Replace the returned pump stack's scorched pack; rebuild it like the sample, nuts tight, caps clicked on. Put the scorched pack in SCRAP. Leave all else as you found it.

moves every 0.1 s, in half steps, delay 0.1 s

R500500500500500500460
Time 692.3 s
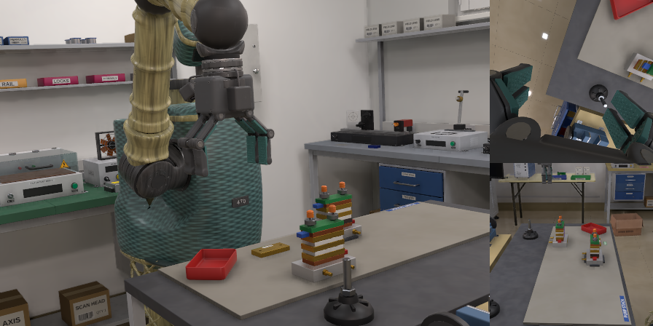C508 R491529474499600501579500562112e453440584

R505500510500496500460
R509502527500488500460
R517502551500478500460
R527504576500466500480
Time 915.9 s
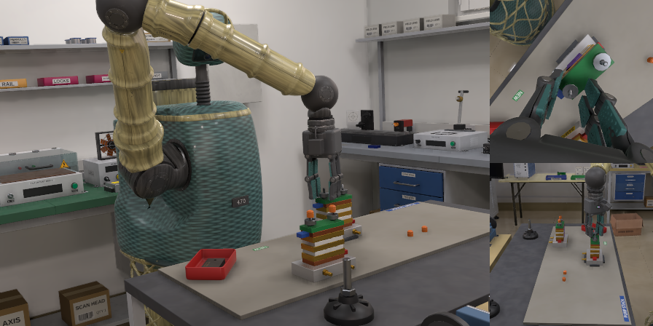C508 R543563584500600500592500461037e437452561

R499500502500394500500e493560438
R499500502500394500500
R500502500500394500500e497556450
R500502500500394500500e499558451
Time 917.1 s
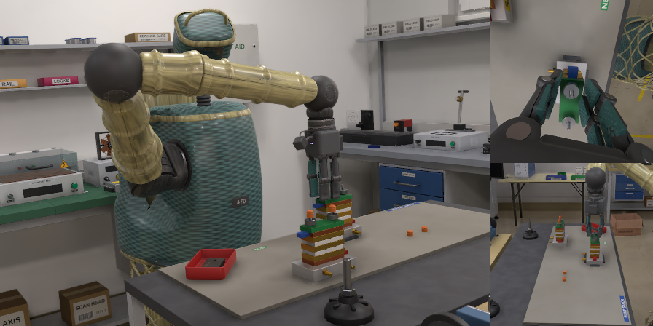C508 R543563584500600500455500589037e436488531

R501500503500394500500e508546477
R500500500501394498500
R500500500501394498500e507540481
R499500502498392499500e511544481
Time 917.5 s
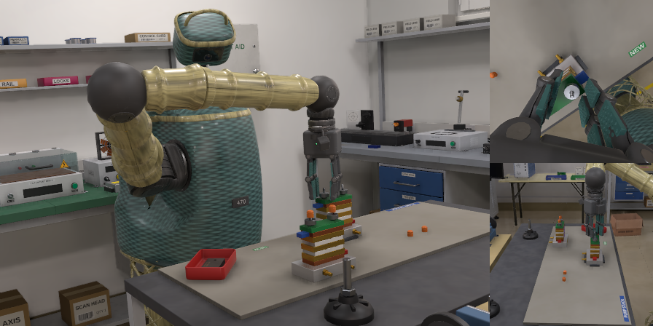C508 R543563584500600501404500529037e438497526

R501502503498392499500
R502500501500394500500e509538486
R500498500500394500500
R500502500500394500500e509538486
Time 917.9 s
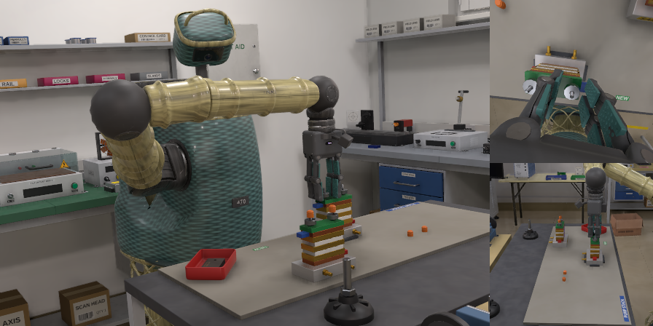C508 R543563584500600500413500450037e440506523

R499500502501396498500e509542486
R501500503501400498500
R500500500500416500500e509528493
R502500501500438500500
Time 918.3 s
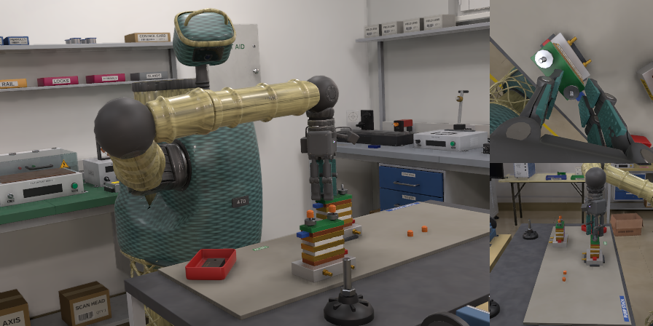C508 R543563584500600500474500403037e442514520

R502500501500466500500
R499500502500488500500
R499500502
hold
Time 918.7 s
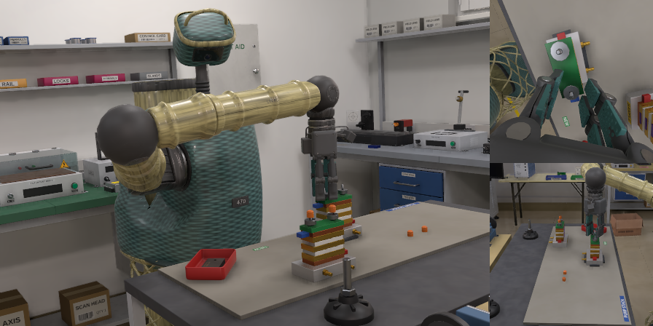C508 R543563585500600500504500400037e442517519

R500500500500500500463
hold
hold
hold
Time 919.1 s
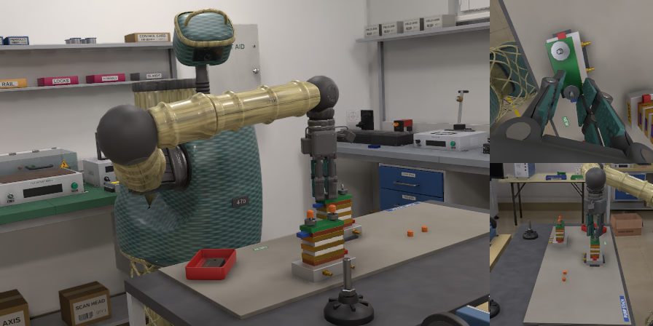C508 R543563584500600500504500400020e442517519

R502500501500504500500
R502500501500528500500e501494503
R502500501500556500500
R502500501499580502500e495474507
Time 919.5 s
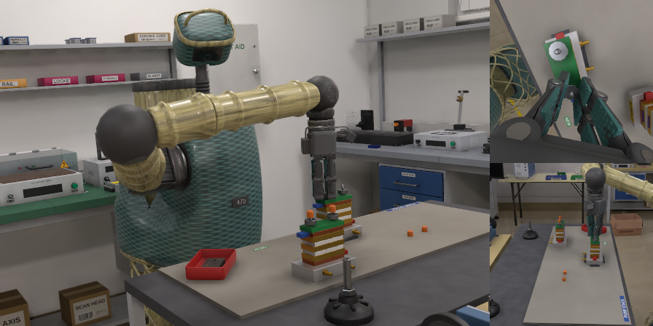C508 R543563584500600500495500400018e442516519

R502500501499594502500
R502500501500602500500e491464512
R502500501500606500500e491468512
R502500501499608502500e493464512
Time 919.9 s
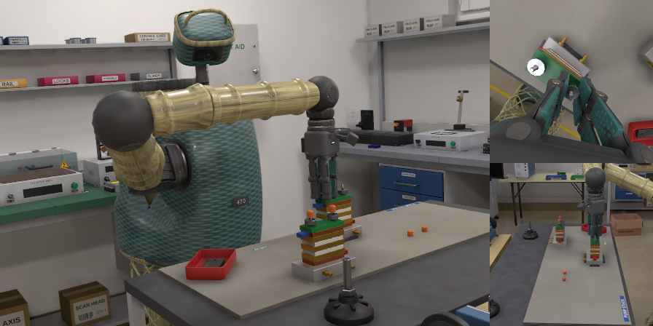C508 R543563584500600500434500425018e440509521

R502500501499608502500e493460514
R502498501499606502500e492458516
R502498501500606500500e494460517
R502498501499608502500
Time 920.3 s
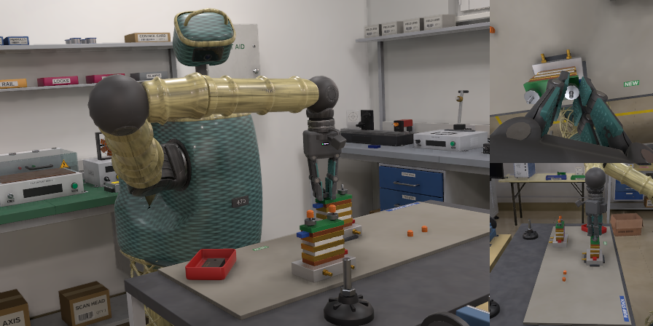C508 R543563584500600500400500497018e439501524

R502498501499608502500e494456521
R502498501499606502500
R502498501500606500500e496458522
R502498501499608502500
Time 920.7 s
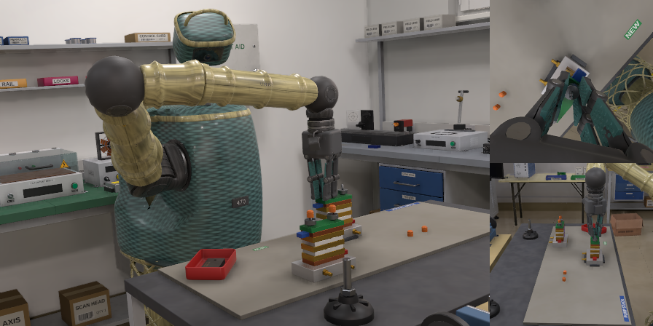C508 R542563584500600500429500570018e437492529

R502498501499608502500e497454526
R502498501499606502500
R502498501500606500500e497452531
R502498501500608500500
